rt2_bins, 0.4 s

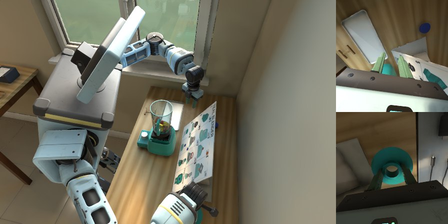R 455 -353 79, 1 1 -100, -25 -97 -1, 49. L 522 197 179, 1 0 -100, 65 -76 0, 36. Base. Camera 337 -618 1005, 4 68 -74, 100 -5 1

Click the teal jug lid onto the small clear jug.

0 99 147 194 128 128 128 175 128 128 128 128 128 128 172 128 128 128
